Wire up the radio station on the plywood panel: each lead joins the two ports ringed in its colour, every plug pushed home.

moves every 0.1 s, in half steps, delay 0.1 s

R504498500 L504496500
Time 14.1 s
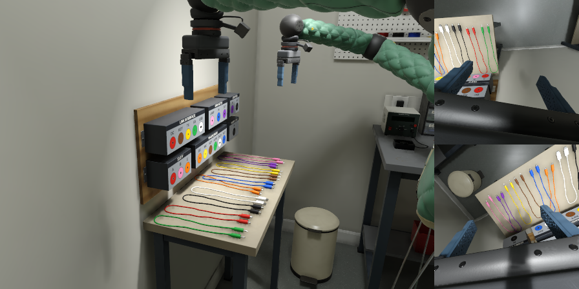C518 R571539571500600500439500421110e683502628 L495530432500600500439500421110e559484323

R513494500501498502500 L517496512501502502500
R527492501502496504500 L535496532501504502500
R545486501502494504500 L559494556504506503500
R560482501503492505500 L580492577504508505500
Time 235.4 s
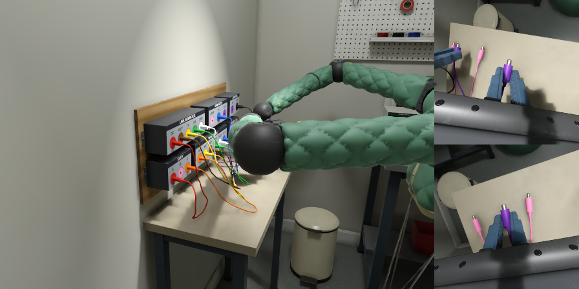C518 R570622595528595487457500410014e660529660 L555617557538584538469550419014e527552411

R547382538504500505500e571470515 L544404528494498505500
R548384537503504501500e568476512 L541400527486496504500
R547382533500512500500e565472507 L541394525481490502500
R535380523499528498500 L533386518476474496500
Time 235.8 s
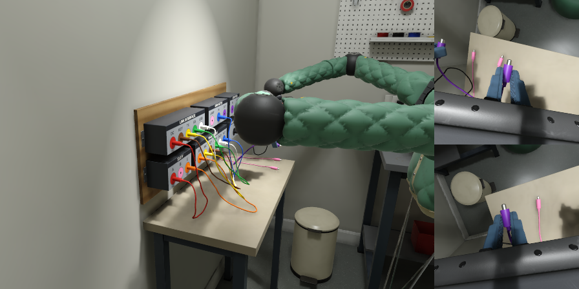C518 R579597603524596488456500410014e678522664 L564598563533588534469544416014e527536420

R522372509498546496500 L523376511470458488500e517410545
R508374494497558493500 L513374505467446482500e521406534
R500384487494566492500 L506380499468438480500e524414527
R497402479490572494500 L504398498471430481500e522426514
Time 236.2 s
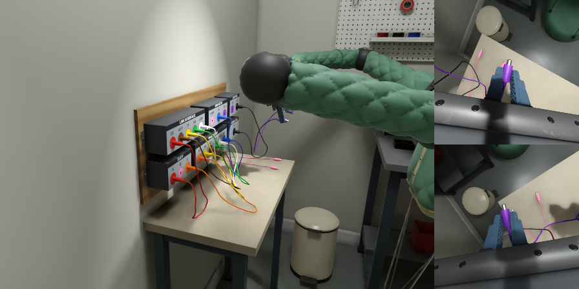C518 R584572606521596480431500428014e690515664 L569573566532592524497526404014e531515428

R496428478489574496500 L505426496475428481500e520438504
R494458474489576496500 L503458492482424484500e518446491
R493484470489578496500 L499482487486422489500e518450478
R491496467489580501500 L496494482494420492500e520450468
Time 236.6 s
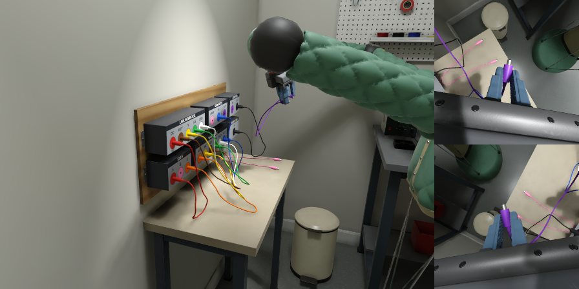C518 R583556602510593465403500474014e697512664 L569556566532591524550505414014e536499427

R490496465492578502500 L495496480499420494500e524442462
R491496467494578501500 L495496476503422496500e532432465
R490496469496578502500 L493496475504420498500e544420475
R484498476498578501500 L489496476502420499500e556408491
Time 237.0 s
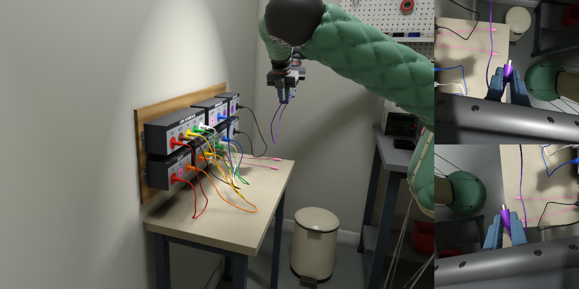C518 R581556596487591460405501533014e705513665 L568556563518591538590500457014e543484417

R476498482500576500500 L484496479500422500500
R456498492502578499500 L467498478498420501500
R435498504504578498500e443444483 L451498476496420500500
R412498510503580496500e417426473 L433496476496418500500
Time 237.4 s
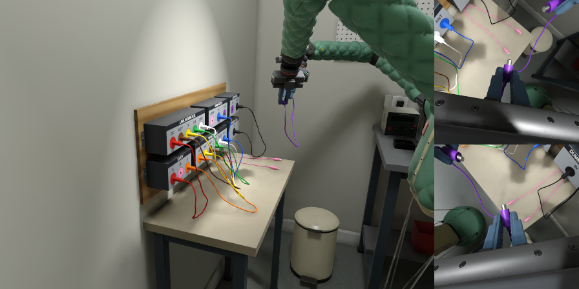C518 R577556592468590471433501574014e706510664 L565556559497590543600500507014e557462416

R399500516502578495500e398424466 L424496474495420498500e562436552
R387510522502578495500e381428459 L416492476496420497500
R383524529503576496500e371440452 L412488482496422497500e534472559
R388540530501572497500e371458450 L415488493497426499500e498506556
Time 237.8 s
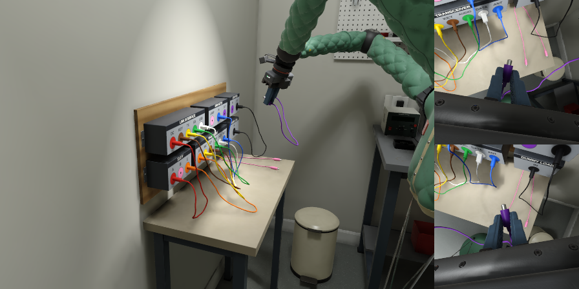C518 R554557596461592496493501600014e686493656 L548556553474592529573499568014e572447424

R404552530501562497500e378482458 L424496503497436499500e466536549
R434558520502538499500e409528485 L445522506497462499500e449552537
R466554512e445550506 L469542506500486500500e455548532
R492532506 L493530503e473530524
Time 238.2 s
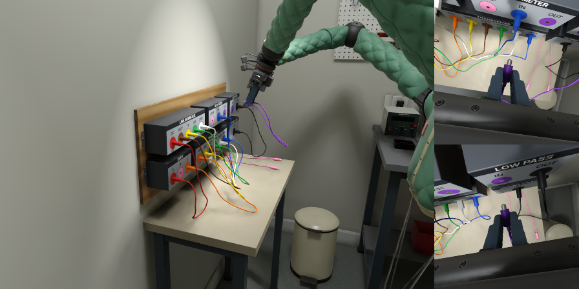C518 R534567601465593512533500594014e664489648 L532555553466593514538500592014e569450432

hold
L506494495
R502494495500500500500
hold
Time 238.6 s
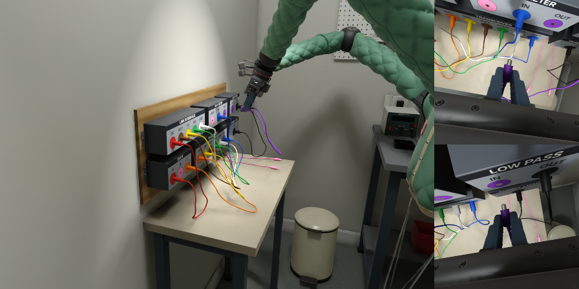C518 R532573603465593513536500593014e662492649 L530561554465593513536500593014e567452433

hold
R498502501
R500500500 L499498498
R501498497
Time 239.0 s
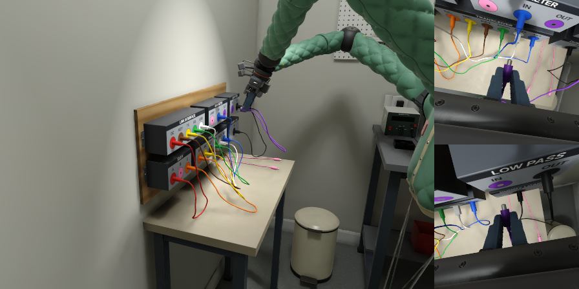C518 R531573602465593513536500593014e662493649 L529561554465593514536500593014e566453433

hold
hold
hold
hold
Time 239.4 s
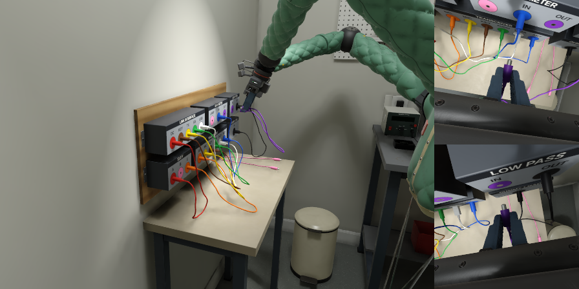C518 R531573603465593513536500593014e661493649 L529561554465593514536500593014e566453433

hold
hold
hold
hold
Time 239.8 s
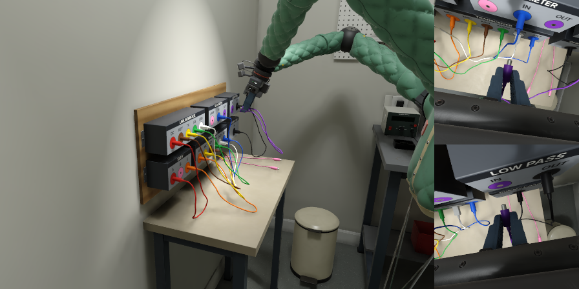C518 R531573603465593513536500593014e661493649 L529561554465593514536500593014e566453433

hold
hold
hold
R490496502
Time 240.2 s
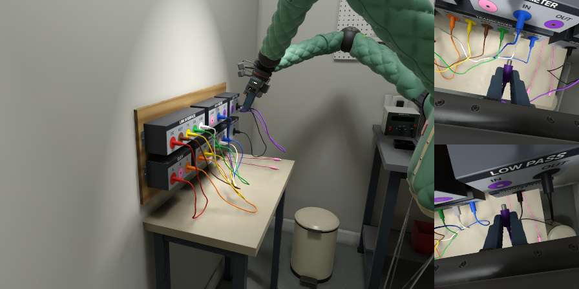C518 R531573603465593513536500593014e661493649 L529561554465593514536500593014e566453433

R480494509
R474494510
R475496507
R480496505
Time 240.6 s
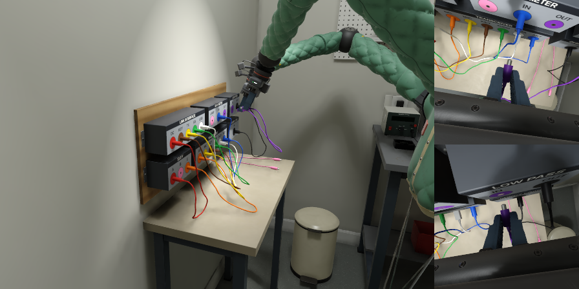C518 R527573604465593513536500593014e659494649 L529561554465593514536500593014e566453433

R485496505
R488496503
R486498504
R483498506
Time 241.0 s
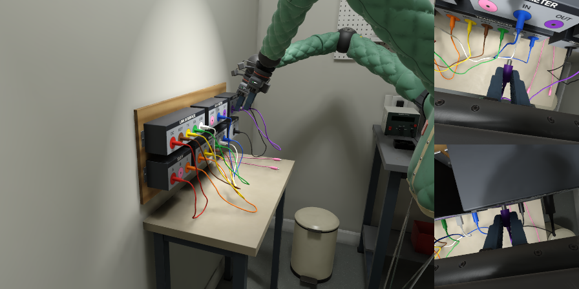C518 R524573606465593513536500593014e657494648 L530561554465593514536500593014e566453433

R481498507
R481500507502502504500
hold
hold
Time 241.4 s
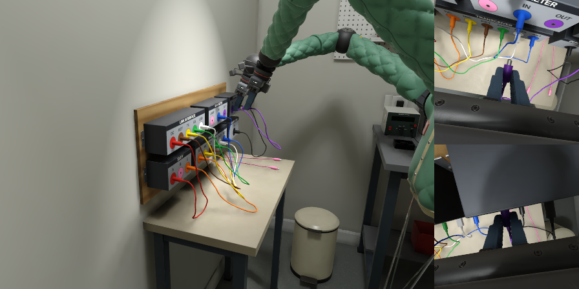C518 R522573606466593513536500593014e655495647 L530561553465593514536500593014e566453433

hold
R494498501
R499498498502500504511
hold
R499498498
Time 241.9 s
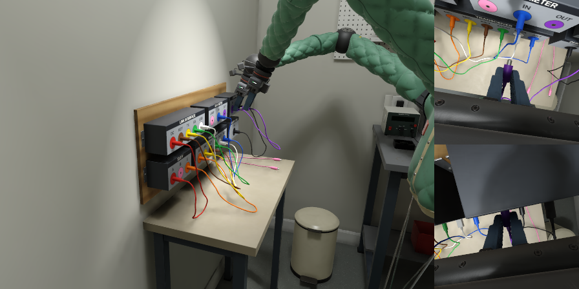C518 R522573606466593513536500593015e655495647 L529561554465593513536500593014e566453434

hold
R506490495
R514470491e498492496
R523450492e510486498 L502496499
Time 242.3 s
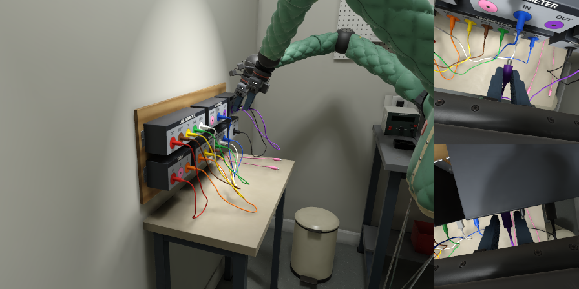C518 R522572606465593513536500593025e655494648 L529561554465593514536500593014e566453433

R537438498e526488503 L499500512
R553436508e544492513 L495502531
R569452529e562504524 L490506558
R580472544e574516531 L487510577
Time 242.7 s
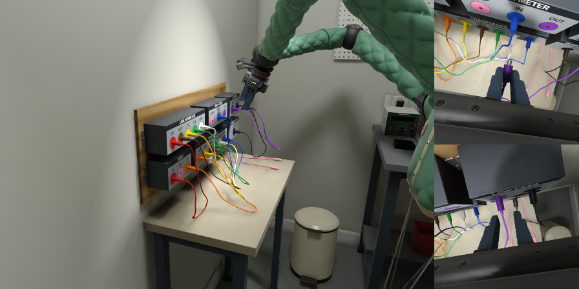C518 R531560607464592514536500593025e664490649 L528562558465593514536500593014e566454437

R593484542e583524532 L486516584
R594486526e579526527 L486516573
R596488497e573524523 L483528548
R588488472e557534522 L482534522
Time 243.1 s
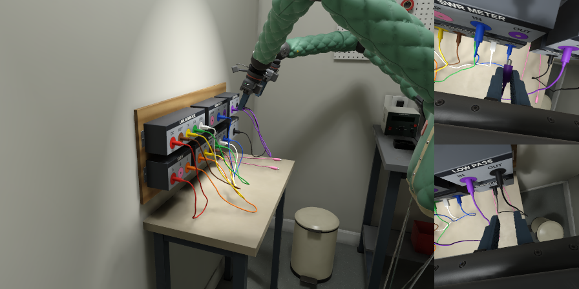C518 R551557616464592513536501593025e684494656 L525566576465593513536500593014e564460452

R574492465e542544522 L485534505
R554496474e526538517 L489526501
R529498486
L500502500
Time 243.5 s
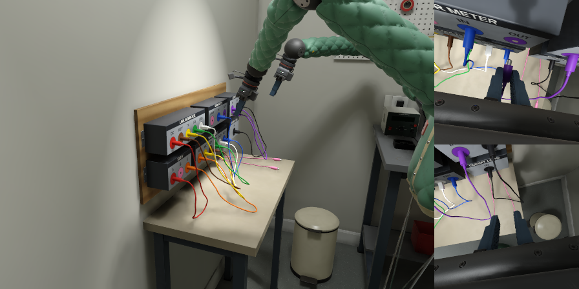C518 R565556611464592514536500593025e696501661 L522573578465593514536500593014e561465457

hold
hold
hold
hold
R503494496 L503496496
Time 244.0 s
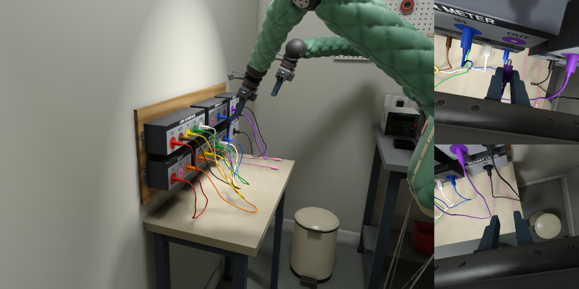C518 R565556611465593514536500593025e697501661 L522573578465593514536500593014e561465458

R504492494 L505494496
L505492496
hold
hold
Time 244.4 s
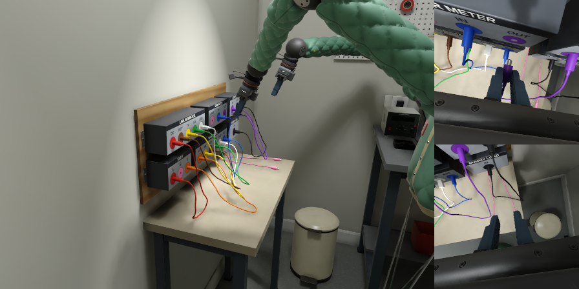C518 R565556611465593514536500593025e697501661 L522573578465593514536500593014e561465457

hold
L487500501
L475500507
L471500509
L475496507
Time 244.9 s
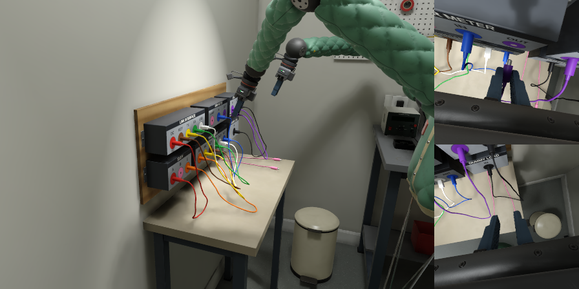C518 R565556611465593514536500593025e697501661 L519573579465593513536500593014e560467458

R503496496 L480496505
L486496504
L488496503
L486498502
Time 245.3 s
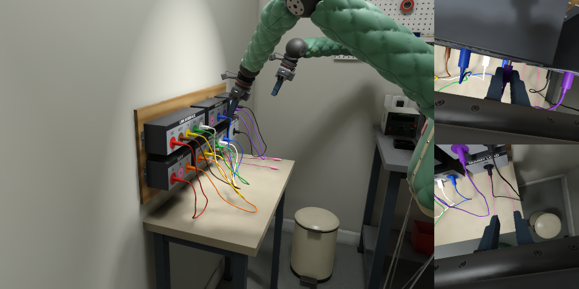C518 R566556611465593514536500593025e697501661 L515573581465593514536500593014e559469459

L484498503
L482498504
hold
L489498501
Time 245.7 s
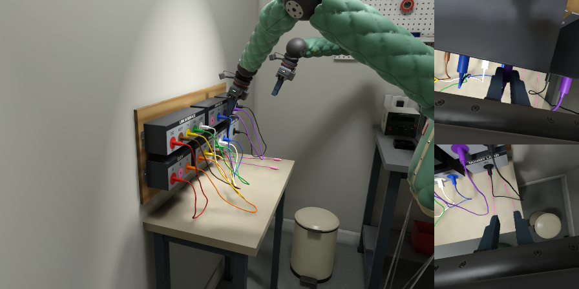C518 R566556610465593514536500593025e697501661 L513573582466593513536500593014e557471460

hold
hold
L496498497
L502498495502500504511
hold
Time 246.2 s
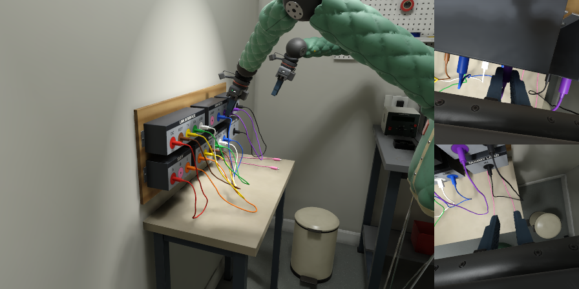C518 R566556611465593514536500593025e697501661 L513573582466593513536500593014e557471460

hold
hold
R506494495500498500500 L507488497
R520496491500490500500 L514466493
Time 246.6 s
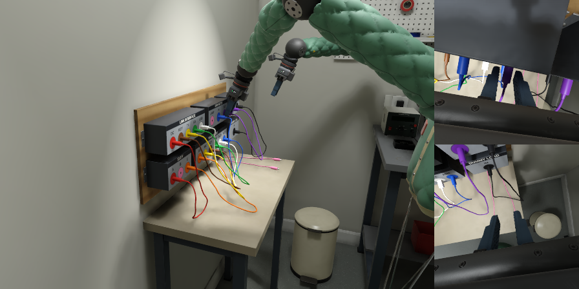C518 R565556611465593513536500593025e697501661 L512573581465593513536500593025e558470460

R537496485500478500500 L525444488500504500500
R560496476501458502500 L548434480500522500500
R574496470500440500500e569552514 L570440471500544500500e494486445
R576496473500432500500e570556513 L593456467500560500500e484496433
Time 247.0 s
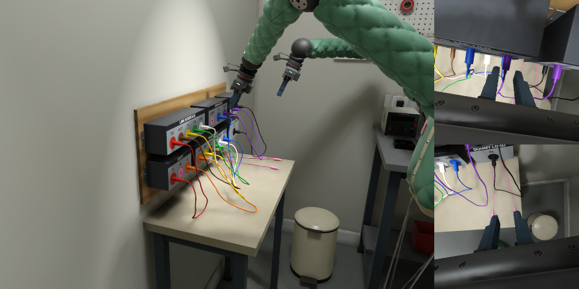C518 R573556608463593507519500598025e705507663 L518564580466593516543500590025e560465454

R571496482500428500500e565558511 L610474466499572498500e471514430
R562500491499426498500e554554508 L617486467499576498500e463528436
R556500496499426498500 L622490467499578498500e461538441
R549498501501428497500 L621492472499580498500e458548453
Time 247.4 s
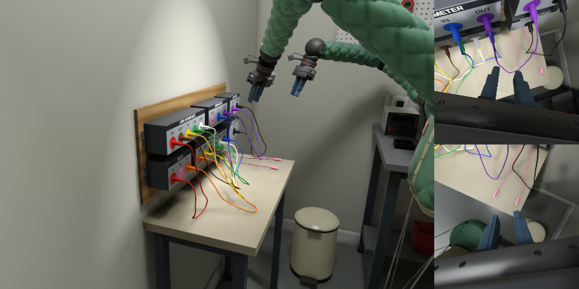C518 R588556604464593488467500594025e721519665 L541557573477593530581501559025e557464437

R546498503501428497500 L618494473499580498500e456556468
R540496505502430499500 L611496477499578498500e454564482
R536496510500430500500 L603496480499578498500e454570497
R532500511502430499500 L594500484497578499500e457574511
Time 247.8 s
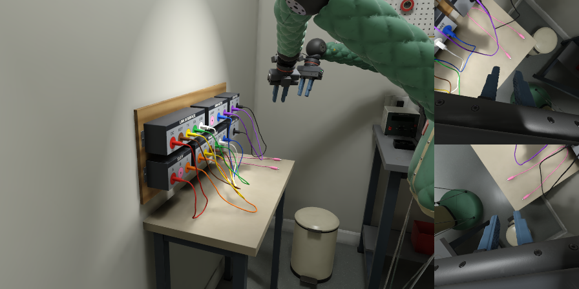C518 R597556606475593473428500569025e727525666 L563556569495593537599501512025e550472426

R528504513502432499500 L583504489497578499500e458576524
R526514512502432499500 L573520495498580496500e456586538
R520528515502432499504 L555536500499576498504
R516546515502432499500 L538556506498576501500
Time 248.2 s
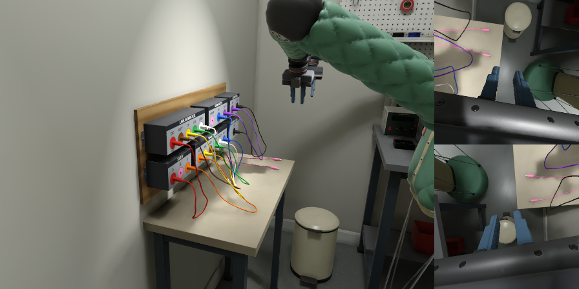C518 R604557609493593464402500518025e727527666 L584558567518593531586501448025e542486429

R512560516504432500513 L525572510498578501513
R509572518507432501500 L514588516498580501500e474608576
R506580517511434504511e464498504 L507598514499578503511e483602577
R505590515515434508500e467500505 L504608514500576504500e491600579
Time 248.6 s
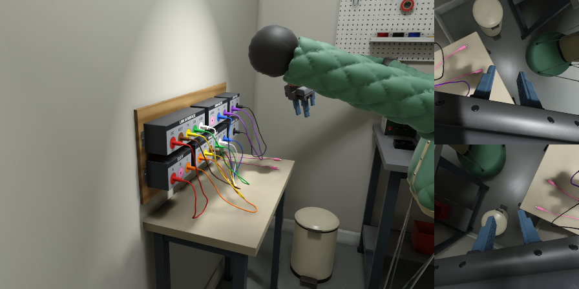C518 R607571613511594468405500468038e721528667 L589573569531594515543500410038e535506441

R502596514519434511509e469506506 L501618513500576504509e497594579
R497602512518434514500e471512505 L499622512500574504500
R494602510514436516500e473516504 L492622511501572506500
R490600507510440511500e467516505 L481620511501570502500
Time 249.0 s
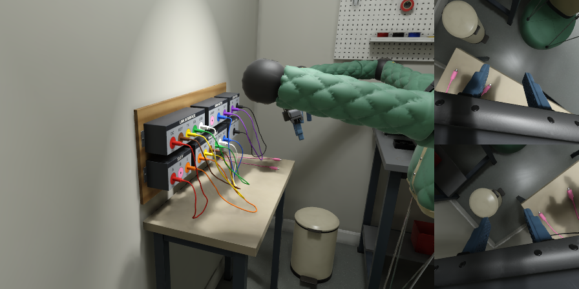C518 R606592617515598485432500427058e717529668 L590598573532595496489500401058e533525456

R485592505504446505500e456510505 L467608514497564495500
R478572506499466498500e446504503 L441582521490540478500
R475546507497488493503e441500501 L423550529482514466503
R477524508496500491500e449494500 L429526527480502467500
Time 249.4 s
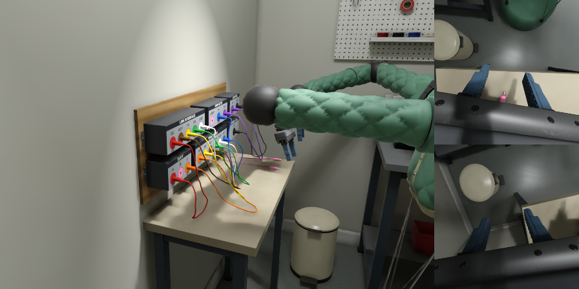C518 R603612619515599494464500407058e709532668 L582621577533592480448500415058e535543467

R482508504496500491500e453494500 L447510518484500475500
R494498501 L475498507491500486500
L494494501
hold
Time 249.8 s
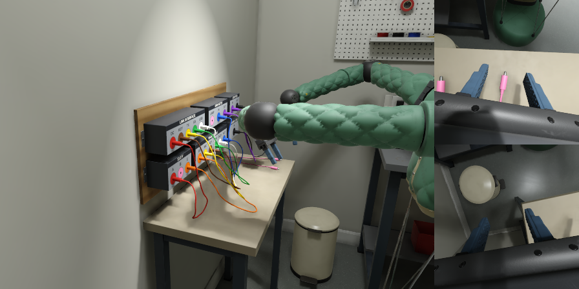C518 R599616621521597491464500407061e703531668 L570626581549581469447500415061e538553474

hold
L499498498500498500500
hold
L501496497500500500500
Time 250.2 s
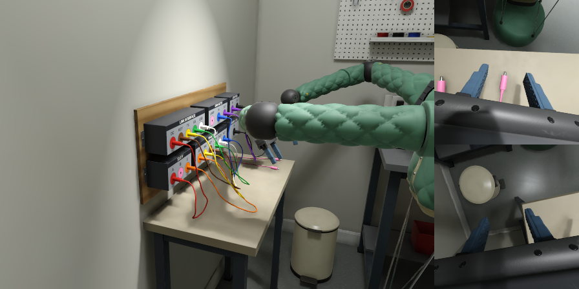C518 R599616621521597492464500407061e703531668 L570625581550581469447500415061e538553474

hold
L504496498
hold
hold
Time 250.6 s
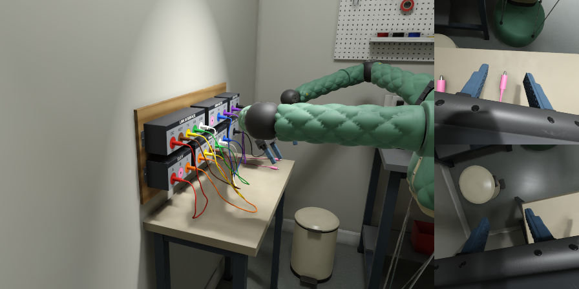C518 R599616621521597491464500407061e703531668 L570625581550581469447500415061e538553474

L499498498
R502498499 L500498500
L502498499
hold
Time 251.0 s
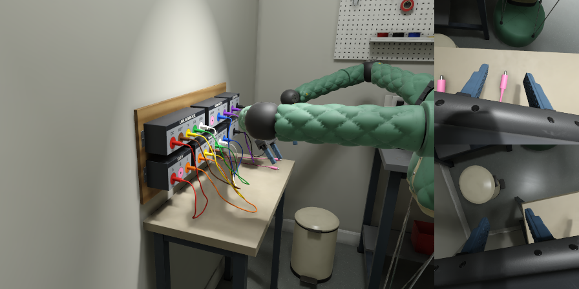C518 R599616621521597491464500407061e703531668 L570626581550581469447500415061e538553474

hold
hold
hold
L501510497500498500461
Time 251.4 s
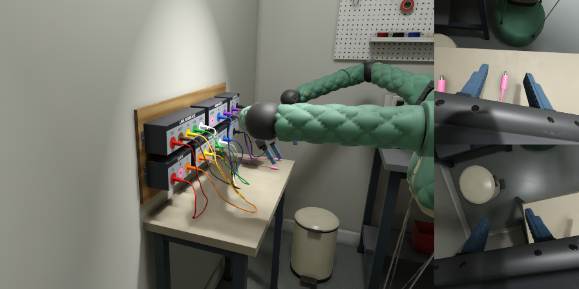C518 R599616621521597491464500407061e703531668 L570626582550581469447500415061e538553474

L499524498
L496530500
L492528502
L488522503
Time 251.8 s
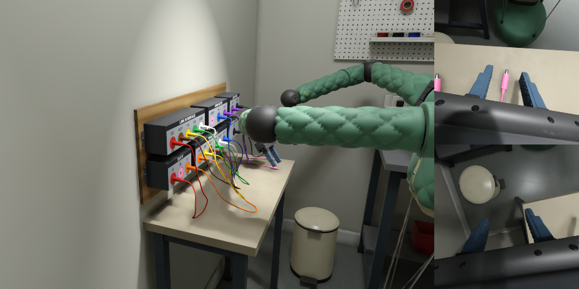C518 R599616621521597491464500407061e703531668 L569630582550581469448500415035e538556475

R501496497 L486516504
L490508502
hold
hold
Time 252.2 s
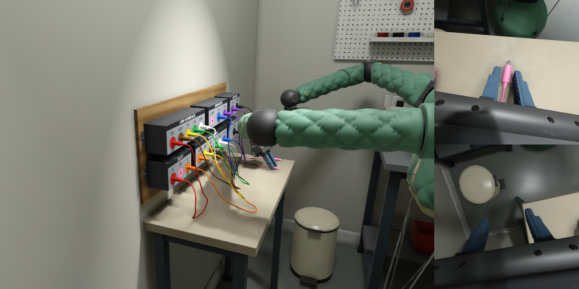C518 R599616621521597491464500407061e703531668 L567634583550581469448500415022e539559476

L501496497500500500478
hold
hold
hold
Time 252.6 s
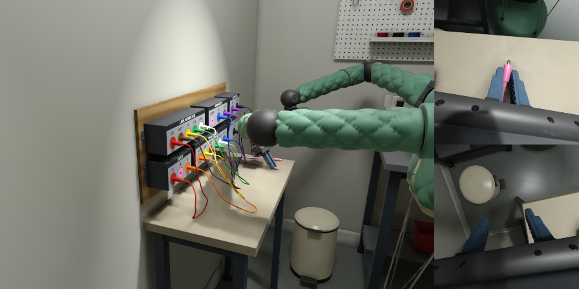C518 R599616621521597491464500407061e703531668 L566634583550581469448500415012e539559476

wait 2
R501510497500500496500 L500472496505496502500
R500524496499500494500 L498448492514492502500
R494526487497498493500 L494446483530488499500
R484526481495498489500 L493458475546484494500
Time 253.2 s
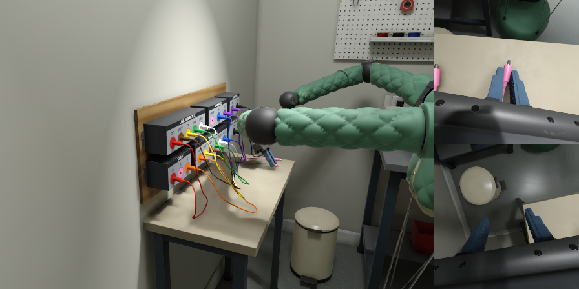C518 R599619621523597491464500407061e700531668 L566629582550583474450503413012e537556472

R462520476497498488500 L490472469553482491500e464538377
R441516473498496490500e394490486 L489482472554484488500e474552379
R425512471498496492500e382488480 L493488481544486490500
R417508473497498493500e377490474 L497492488530486493500
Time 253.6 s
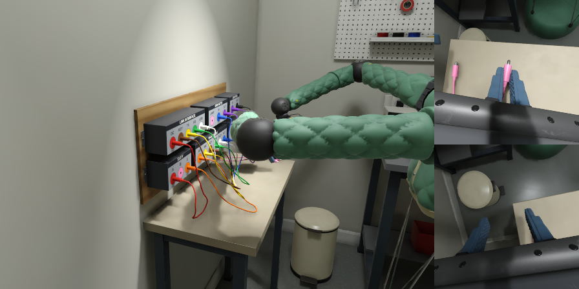C518 R591624616531594489466500406061e686530666 L564623577555583511461537416012e530561445

R427506477497500495500e398498475 L502494495516490497500
R446500483
R473496489500500500500
L502496499
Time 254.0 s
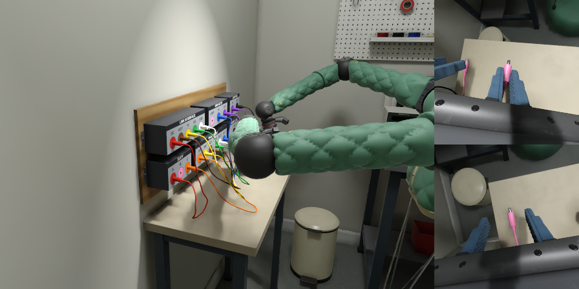C518 R576626612535593488467500406061e667528662 L564622576556578527469550419012e529566435

hold
hold
hold
hold
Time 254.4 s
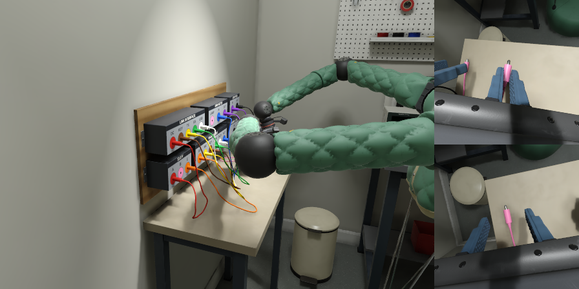C518 R575626611535593488467500406061e665528661 L564622576556578527469550419012e529566435

R500508500500500500461 L501496497
R502520499
R502526499
R501524497
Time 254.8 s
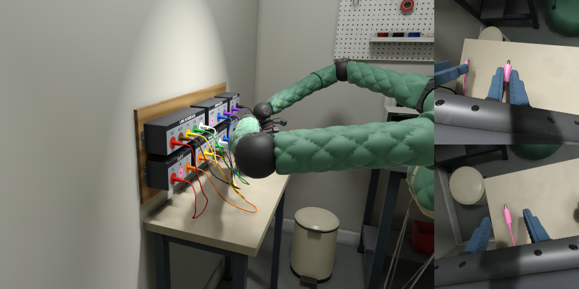C518 R575628611536593488467500406044e665529661 L564622576556578527469550419012e529566435

R499522498
R500520500
R502510499
hold
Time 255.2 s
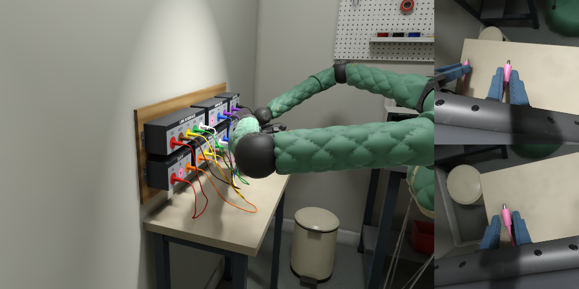C518 R574634611536593488467500406022e663532661 L564622576556578527468550419012e529566435

R501496497
R501496497500502500478
hold
hold
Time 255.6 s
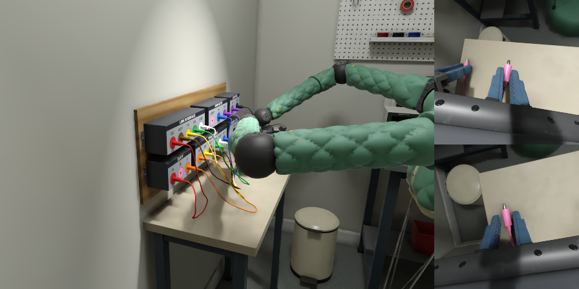C518 R574635611535593487467500406022e663532661 L564622576556578527468550419012e529566435

hold
hold
hold
hold
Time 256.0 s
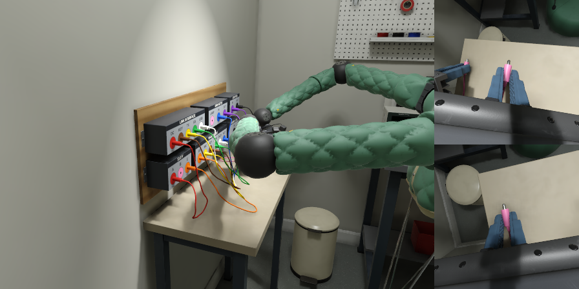C518 R574634611535593487466500406012e663532661 L564622576556578527468550419012e529566435

R501468497503500505500 L501486497503496505500
R504436498504500509500e516472501 L503474496505492511500
R512402497505500511500 L507448492507490514500
R522384494505500511500 L516428488504492514500
